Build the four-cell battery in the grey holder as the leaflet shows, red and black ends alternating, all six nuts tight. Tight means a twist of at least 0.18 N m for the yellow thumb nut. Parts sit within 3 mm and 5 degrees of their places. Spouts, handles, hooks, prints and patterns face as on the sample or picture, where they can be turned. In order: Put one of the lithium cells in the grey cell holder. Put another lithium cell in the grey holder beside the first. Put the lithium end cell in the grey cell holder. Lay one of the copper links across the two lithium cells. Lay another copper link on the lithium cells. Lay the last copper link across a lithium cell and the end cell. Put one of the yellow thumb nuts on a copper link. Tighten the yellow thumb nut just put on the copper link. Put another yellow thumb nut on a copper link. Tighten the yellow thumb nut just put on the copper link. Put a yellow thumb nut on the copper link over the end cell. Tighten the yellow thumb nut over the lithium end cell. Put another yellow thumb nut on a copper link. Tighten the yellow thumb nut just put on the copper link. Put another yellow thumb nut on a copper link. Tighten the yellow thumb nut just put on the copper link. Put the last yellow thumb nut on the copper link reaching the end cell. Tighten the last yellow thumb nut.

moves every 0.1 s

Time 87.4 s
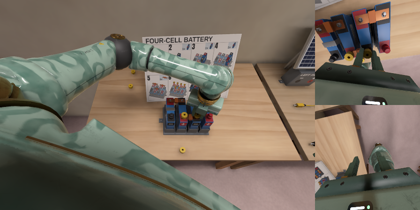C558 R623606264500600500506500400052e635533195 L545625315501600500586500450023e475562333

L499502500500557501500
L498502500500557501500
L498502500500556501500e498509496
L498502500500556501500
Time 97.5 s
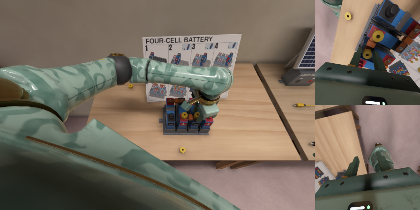C559 R623606264500600500506500400052e635533195 L545626315500600500466500594034e473573328

L500499500500445500500
L499499500500445500500
L499499500501445499500
L500500500501445499500e500497501
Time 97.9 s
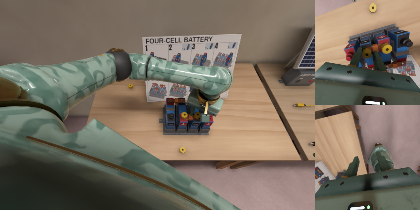C558 R623606264500600500506500400052e635533195 L545626315500600501408500539034e473570330

L500500500500445500500
L500499499499444500500
L500499500500444500500
L500500500500445500500
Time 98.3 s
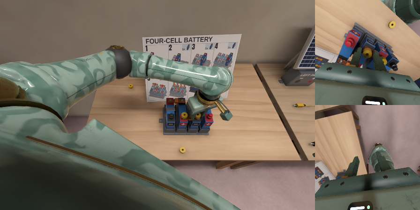C558 R623606264500600500506500400052e635533195 L545626315500600501409500458034e474568331

L500500500500445499500
L499499500500445499500e500497502
L499499500500445500500
L500499500500445500500
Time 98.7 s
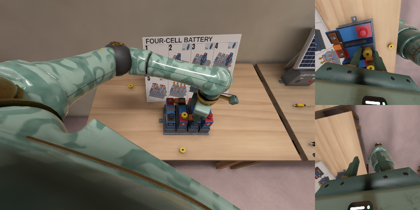C558 R623606264500600500506500400052e635533195 L545626315500600501470501405034e474566332

L500499500500445500500
L500500499500445499500
L500500500500445499500
L499499500500445500500e500497501
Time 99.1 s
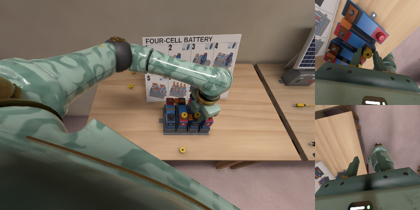C558 R623606264500600500506500400052e635533195 L545626315500600501549501413034e475563333

L499499500500445500500
L500500499500448499500
L500500500500464499500
L500499500500482500466
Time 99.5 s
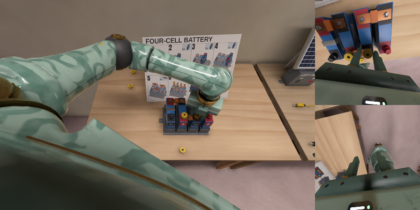C558 R623606264500600500506500400052e635533195 L545626315500600501594500466034e475562333

hold
L500500500500504500500
L499500500500524500500
L499500500500544500500
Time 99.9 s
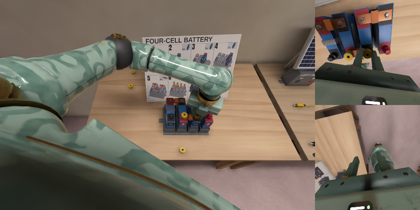C558 R623606264500600500506500400052e635533195 L545626316500600501590500457024e475562333

L499500500500554500500
L499500500500556500500
L499500500500556501500e498508497
L499500500500556501500
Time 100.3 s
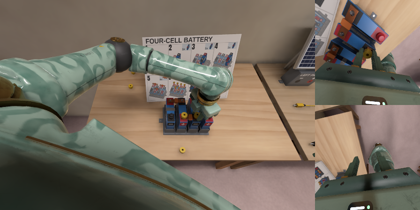C558 R623606264500600500506500400052e634533195 L545626315501600501530501405024e474565332

L498500500500556501500
L498500500500556501500
L498500500500556501500
L498500500500556502500
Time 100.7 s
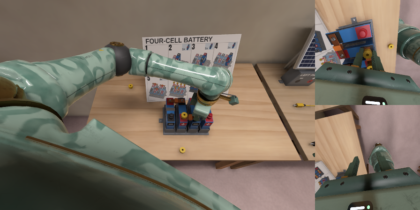C558 R623606264500600500506500400052e634533195 L545626315501600500449501414024e474567331

L498500501501556502500e501507496
L498500501501556501500
L498500501501556501500
L498499501501556501500
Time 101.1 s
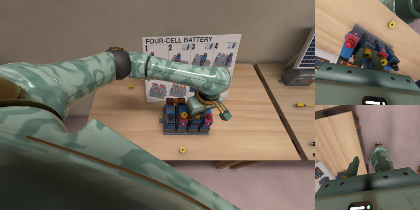C558 R623606264500600500506500400052e634533195 L545626315501600500402501480024e473570330

L499499501501556501500
L499499501502556501500
L499499501502556501500e501506496
L499499501502556501500
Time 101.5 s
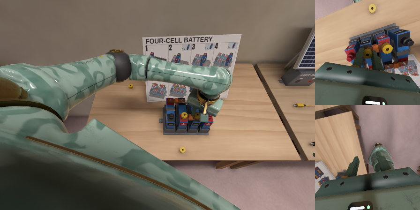C558 R623606264500600500506500400052e634533195 L545626315501600499419501559024e473572329

L499499501502556500500
L499499500502556500500
L499499500502556500500
L500499500501556500500
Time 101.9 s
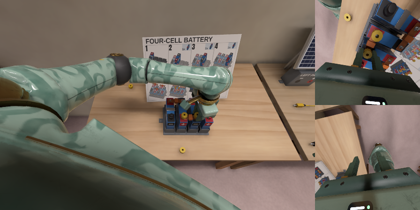C559 R623607264500600500506500400052e634533195 L545626315500600499490501600024e473574328

L500499500501556500500e501506496
L499499500501553500500
L499499499501533500500
hold
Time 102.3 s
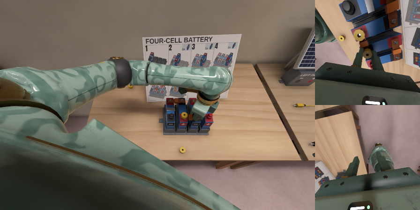C559 R623606264500600500506500400052e634533195 L545626315500600500557500582024e473575327

hold
hold
L500499499501499500510
L500499499501495500500
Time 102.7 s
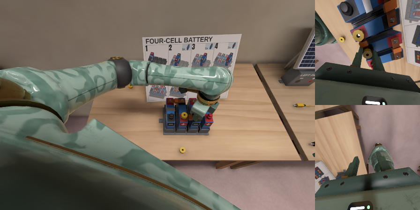C559 R623606264500600500506500400052e635533195 L545626315500600500558500582034e473575327

L499500500501478500500
L499500500500460499500
L500500500500453499500
L500499500500451500500
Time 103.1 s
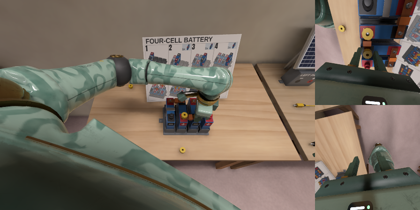C559 R623606264500600500506500400052e635533195 L545626315501600500513500599034e473574328

L500499500500451500500
L500500500500452500500e500499501
L500500499500452500500
L499499499500452500500
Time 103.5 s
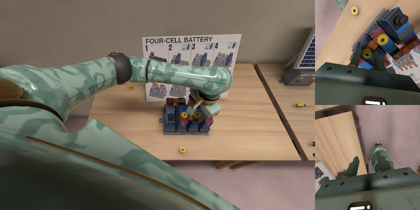C559 R623606264500600500506500400052e635533195 L545626315500600500443500582034e474573328

L500499500501452499500
L500500500501454500500
L500499500500468500500
L499499500500484500466
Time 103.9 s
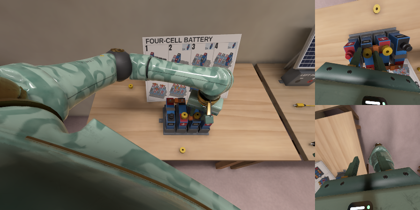C558 R623606264500600500506500400052e635533195 L545626315500600501406500534034e474570330

hold
L499500500500504500500
L499500500500524500500
L499500500500543500500
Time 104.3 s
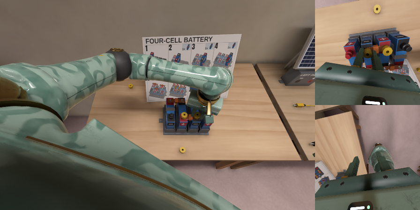C558 R623606264500600500506500400052e634533195 L545626315500600501410500543023e474571330

L499500500500552500500e499507496
L499500500500555501500
L499500500500555501500
L499500500500554501500
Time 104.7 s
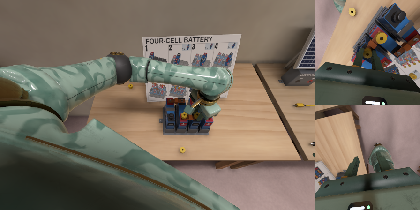C558 R623606264500600500506500400052e634533195 L545626316501600501468499595023e473573328

L499500500499546501500
L499500500500538501500
L499500500500534501500e500506496
L499500500500534501500
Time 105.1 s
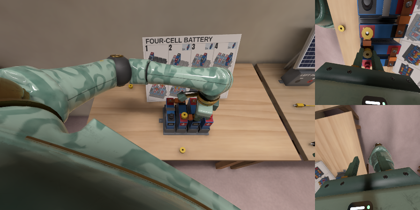C558 R623606264500600500506500400052e635533195 L545626315501600501529499596023e473575327

L498500500500534501500
L498500500500532501500
L498500500500521501500
hold
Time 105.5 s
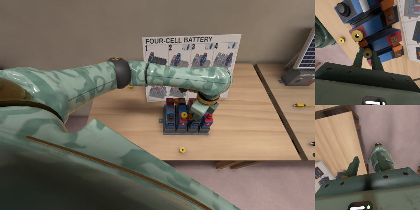C558 R623606264500600500506500400052e634533195 L545626316501600501564499577023e473576327

L499500500500496500500
hold
hold
hold
hold
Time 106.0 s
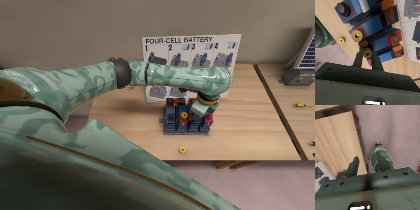C558 R623606264500600500506500400052e634533195 L545626316501600501563499578023e473576327

L499500500500498500511
hold
hold
L500499499
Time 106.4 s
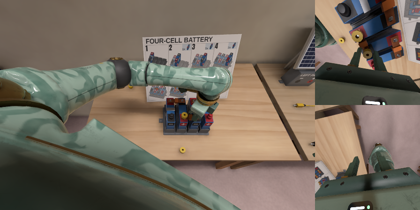C559 R623606264500600500506500400052e635533195 L545626316501600501562499579034e473576327

R495501501500498500500 L500494500
R485505503500493500500 L499485501500498500500
R471510507500485500500 L493479504500492500500
R457515512500478500500 L484479509500482500500
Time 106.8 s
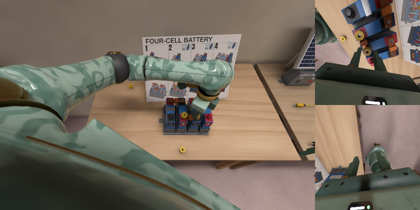C558 R614610267500600500521500402052e635534199 L543620317501600501554498584034e472572329

R447518514500473500500 L473484517499472500517
R442519515500470500500 L464493522499463500500
R440520515500469500500 L458499525499456500500
R440521515501470500500 L457503525500454500500
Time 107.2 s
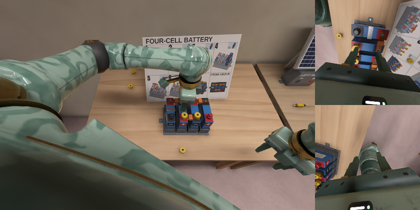C559 R589618273500600499561500421052e633538218 L527617326501600500500500600051e457567335

R440521515501470500500 L456505526500454500500
R440520516500469500500 L456507525499454500500
R440521516500469500500 L456508525499454500500e456496495
R440521515500470500500 L456509525500455501500
